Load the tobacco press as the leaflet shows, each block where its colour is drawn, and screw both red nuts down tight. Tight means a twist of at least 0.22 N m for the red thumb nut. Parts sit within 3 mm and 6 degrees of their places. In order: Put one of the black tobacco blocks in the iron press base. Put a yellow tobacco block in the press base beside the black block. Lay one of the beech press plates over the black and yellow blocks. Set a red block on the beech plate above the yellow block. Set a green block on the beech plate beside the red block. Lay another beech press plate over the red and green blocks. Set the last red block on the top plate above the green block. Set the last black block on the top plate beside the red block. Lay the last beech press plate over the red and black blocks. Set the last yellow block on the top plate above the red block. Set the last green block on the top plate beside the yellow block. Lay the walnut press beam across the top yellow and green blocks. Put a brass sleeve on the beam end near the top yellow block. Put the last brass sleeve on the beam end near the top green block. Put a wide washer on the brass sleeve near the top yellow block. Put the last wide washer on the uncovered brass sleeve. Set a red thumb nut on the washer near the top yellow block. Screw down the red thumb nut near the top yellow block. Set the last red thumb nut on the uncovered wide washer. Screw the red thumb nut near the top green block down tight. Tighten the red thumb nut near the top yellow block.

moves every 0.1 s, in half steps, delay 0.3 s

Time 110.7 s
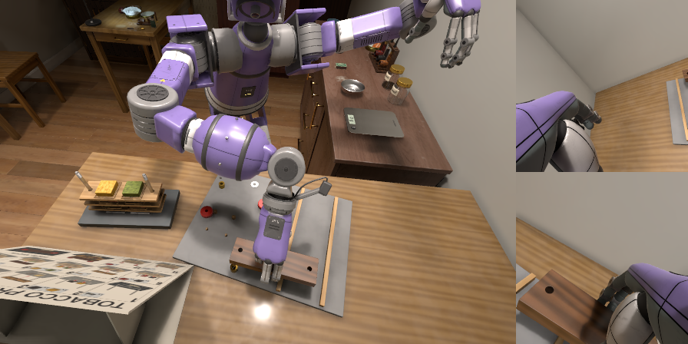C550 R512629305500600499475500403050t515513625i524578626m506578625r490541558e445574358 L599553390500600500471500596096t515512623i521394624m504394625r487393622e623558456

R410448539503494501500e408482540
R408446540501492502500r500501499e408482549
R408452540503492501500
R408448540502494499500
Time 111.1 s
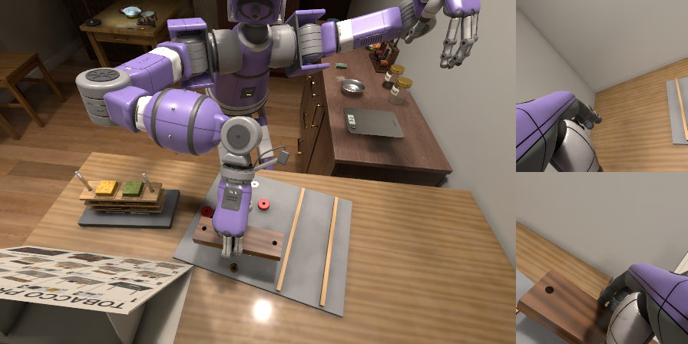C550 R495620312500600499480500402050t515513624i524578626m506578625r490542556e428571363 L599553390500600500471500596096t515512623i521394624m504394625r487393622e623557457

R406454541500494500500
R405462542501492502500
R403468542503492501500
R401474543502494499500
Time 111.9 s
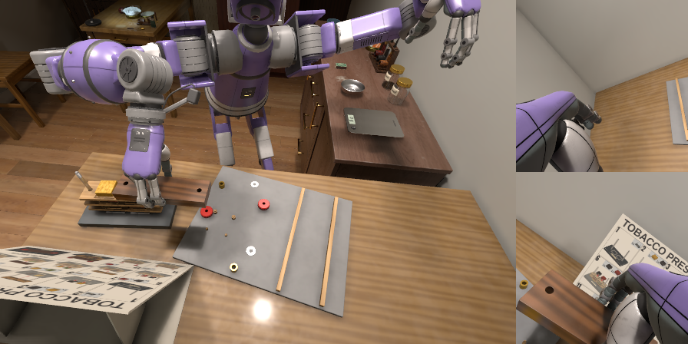C550 R454602330500600500490500400050t515513624i524578626m506579625r490543556e392573391 L599553390500600500471500596096t515512623i521394624m504394625r487393622e622558456

R405498542502494499500
R414504538500494500500
R447518524
R478528509
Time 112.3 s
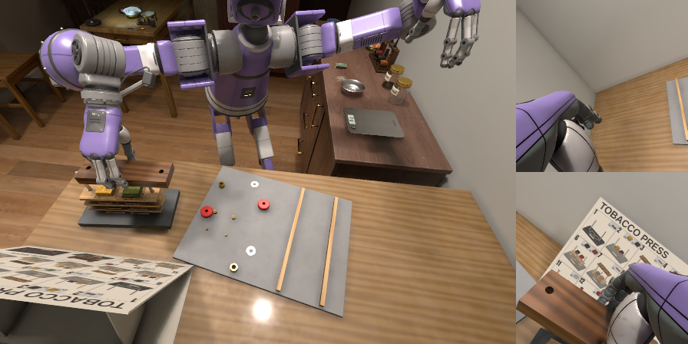C550 R430600341501600500496500400050t515513624i524578626m506579625r490543556e380583416 L599553390500600500471500596096t515512623i521394624m504394625r487393622e622558456

R496522502
R500508500501500502500
hold
hold
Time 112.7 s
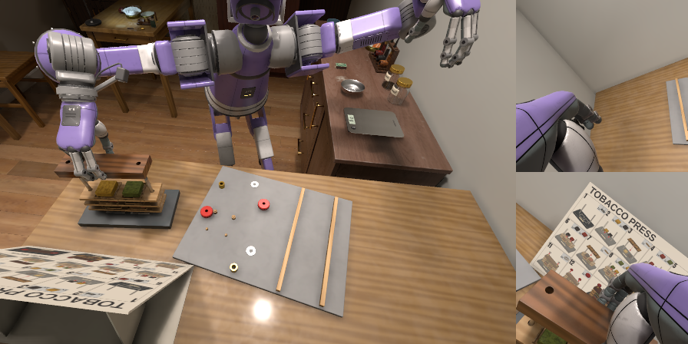C550 R421604345501600500499500400050t515513624i524578626m506579625r490543556e379587424 L599553390500600500471500596096t515512623i521394624m504394625r487393622e622558456

hold
R502500499
R502502499498502501500
R502506499
R502508499498500501500
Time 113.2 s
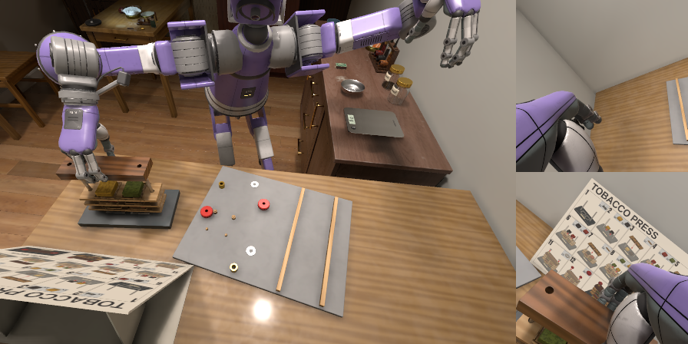C550 R421605345500600500499500400050t515513624i524578626m506579625r490543556e379587424 L599553390500600500471500596096t515512623i521394624m504394625r487393622e622558456

R500506500
R500506500
R500506500
R500506500
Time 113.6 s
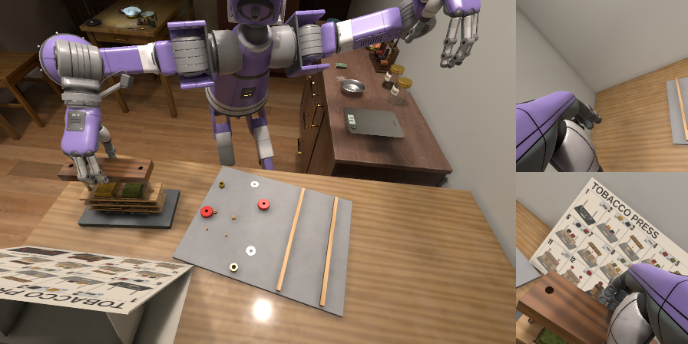C550 R421606345499600499498498400050t515513624i524578626m506579625r490543556e379587425 L599553390500600500471500596096t515512623i521394624m504394625r487393622e622558456

R500506500
R500506500
R500506500
R500504500
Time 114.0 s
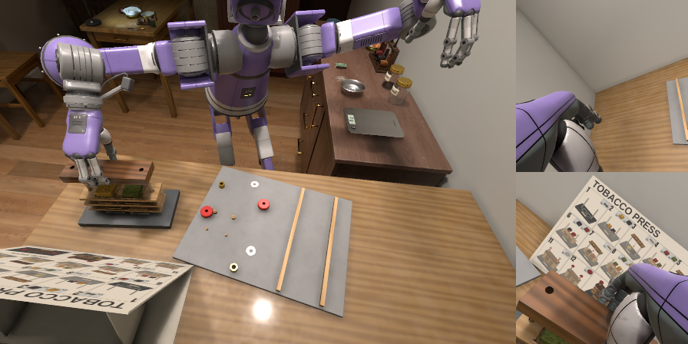C550 R421608345499600499498499400050t515513624i524578626m506579625r490543556e379587426 L599553390500600500471500596096t515512623i521394624m504394625r487393622e622558456

R500502500
hold
hold
hold
